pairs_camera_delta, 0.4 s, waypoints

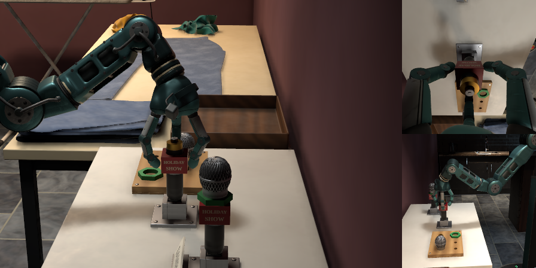R -50 44 1299, -1 95 33, -86 -17 48, 61, tips 0 -39 152, 35 20 152, -32 18 151. Base. Camera 605, 1 -94 -33

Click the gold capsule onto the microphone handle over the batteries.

position x=+0 y=-1 z=+0 grip=+7 thumb thumb_x=+0 thumb_y=-2 thumb_z=+0 index index_x=+2 index_y=+1 index_z=+0 middle middle_x=-4 middle_y=+2 middle_z=+1 | base forward=+0 left=+0 turn_left=+0.0
